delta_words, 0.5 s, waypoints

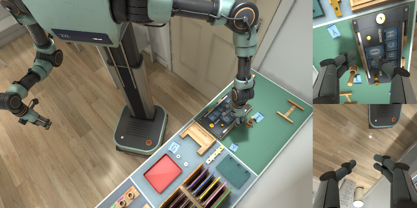R -660 866 404, 0 100 0, 97 0 -23, 41, tips 0 -30 145, 12 28 147, -12 28 147. L 299 976 447, 3 100 -4, -45 5 89, 41, tips 0 30 146, 12 -28 146, -12 -29 147. Base. Camera 1069, -8 87 49, 100 10 0

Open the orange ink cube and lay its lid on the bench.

R left 1 away 1 open 1t500500500i500500500m500500500 L left 1 up 1 away 1 tipaway 0 open 1t500500500i500500500m500500500 B515519547
